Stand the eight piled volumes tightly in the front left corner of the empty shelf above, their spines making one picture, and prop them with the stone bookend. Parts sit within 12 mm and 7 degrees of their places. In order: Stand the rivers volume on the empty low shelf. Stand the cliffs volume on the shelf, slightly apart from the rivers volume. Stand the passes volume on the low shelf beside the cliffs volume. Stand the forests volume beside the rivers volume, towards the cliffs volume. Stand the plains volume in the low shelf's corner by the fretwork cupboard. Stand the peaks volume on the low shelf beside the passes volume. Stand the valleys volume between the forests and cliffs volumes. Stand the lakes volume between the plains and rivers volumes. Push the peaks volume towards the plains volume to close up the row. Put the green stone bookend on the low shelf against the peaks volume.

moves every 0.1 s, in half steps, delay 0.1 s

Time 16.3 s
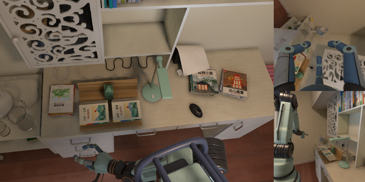C564 R461774304413534535492419558055t500465646i531517647m469517647e571687286

hold
hold
hold
hold
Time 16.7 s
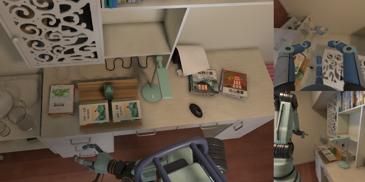C564 R461774304413534535492419558055t500465646i531517647m469517647e571687286

hold
hold
hold
hold
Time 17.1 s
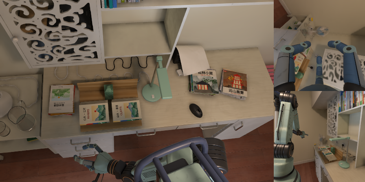C564 R461774304413534535492419558055t500465646i531517647m469517647e571687286

hold
hold
hold
hold
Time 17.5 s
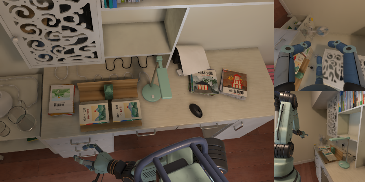C564 R461774304413534535492419558055t500465646i531517647m469517647e571687286

hold
hold
hold
hold
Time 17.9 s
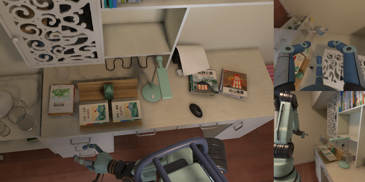C564 R461774304413534535492419558055t500465646i531517647m469517647e571687286

hold
hold
hold
hold
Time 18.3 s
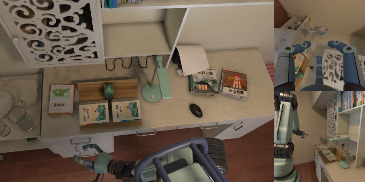C564 R461774304413534535492419558055t500465646i531517647m469517647e571687286

hold
hold
hold
hold
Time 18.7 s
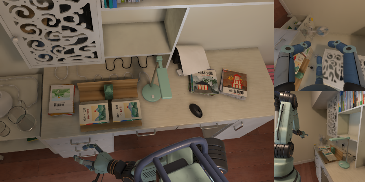C564 R461774304413534535492419558055t500465646i531517647m469517647e571687286

hold
hold
hold
hold
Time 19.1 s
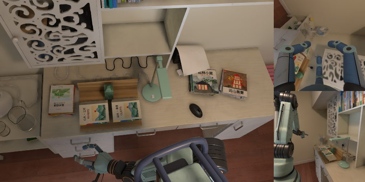C564 R461774304413534535492419558055t500465646i531517647m469517647e571687286

hold
hold
hold
hold
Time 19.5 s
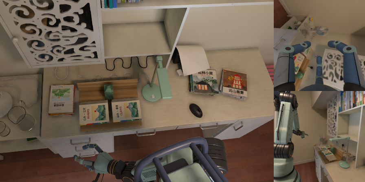C564 R461774304413534535492419558055t500465646i531517647m469517647e571687286

hold
hold
hold
hold
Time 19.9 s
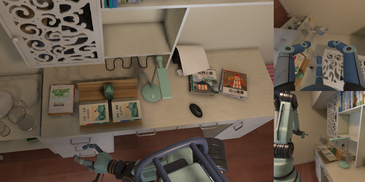C564 R461774304413534535492419558055t500465646i531517647m469517647e571687286

hold
hold
hold
hold
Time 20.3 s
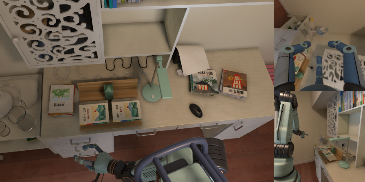C564 R461774304413534535492419558055t500465646i531517647m469517647e571687286

hold
hold
hold
hold
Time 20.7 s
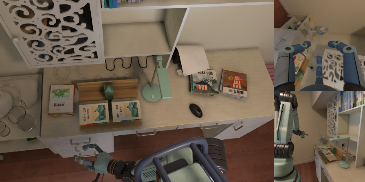C564 R461774304413534535492419558055t500465646i531517647m469517647e571687286

hold
hold
hold
hold
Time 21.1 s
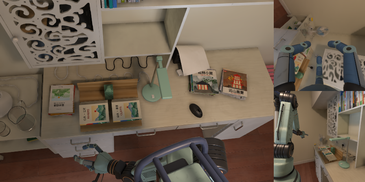C564 R461774304413534535492419558055t500465646i531517647m469517647e571687286

hold
hold
hold
hold
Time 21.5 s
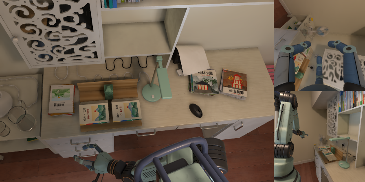C564 R461774304413534535492419558055t500465646i531517647m469517647e571687286

hold
hold
hold
hold
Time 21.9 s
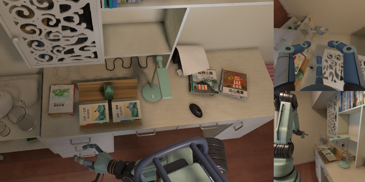C564 R461774304413534535492419558055t500465646i531517647m469517647e571687286

hold
hold
hold
hold
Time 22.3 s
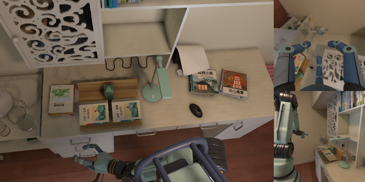C564 R461774304413534535492419558055t500465646i531517647m469517647e571687286

hold
hold
hold
hold
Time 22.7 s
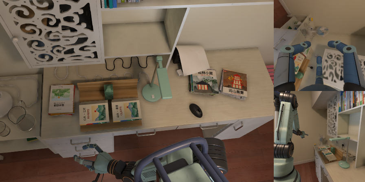C564 R461774304413534535492419558055t500465646i531517647m469517647e571687286

hold
hold
hold
hold
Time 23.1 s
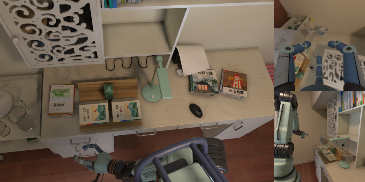C564 R461774304413534535492419558055t500465646i531517647m469517647e571687286

hold
hold
hold
hold
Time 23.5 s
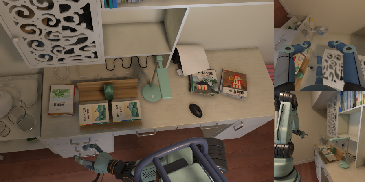C564 R461774304413534535492419558055t500465646i531517647m469517647e571687286

hold
hold
hold
hold
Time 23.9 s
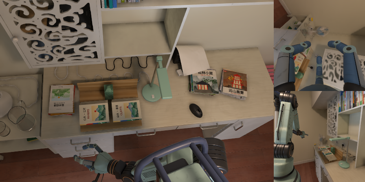C564 R461774304413534535492419558055t500465646i531517647m469517647e571687286

hold
hold
hold
hold
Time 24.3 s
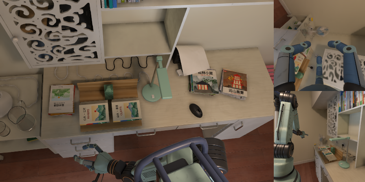C564 R461774304413534535492419558055t500465646i531517647m469517647e571687286

hold
hold
hold
hold
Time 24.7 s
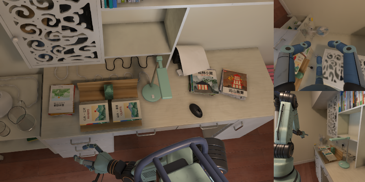C564 R461774304413534535492419558055t500465646i531517647m469517647e571687286

hold
hold
hold
hold
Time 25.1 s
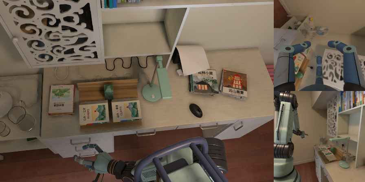C564 R461774304413534535492419558055t500465646i531517647m469517647e571687286

hold
hold
hold
hold
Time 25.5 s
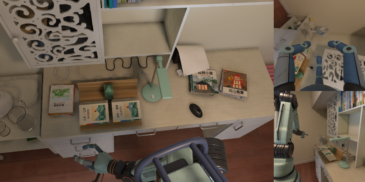C564 R461774304413534535492419558055t500465646i531517647m469517647e571687286

hold
hold
hold
hold
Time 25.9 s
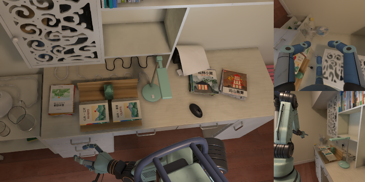C564 R461774304413534535492419558055t500465646i531517647m469517647e571687286

hold
hold
R505500515500504500500
R509498531501510503500
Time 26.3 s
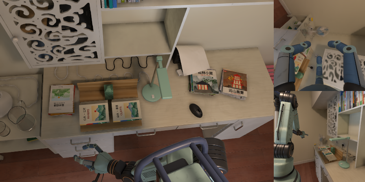C564 R461774304413534535492419558055t500465646i531517647m469517647e571687286

R519496557500518504500
R526498578500524504500
R533502594502530507500
R536508597503534508500
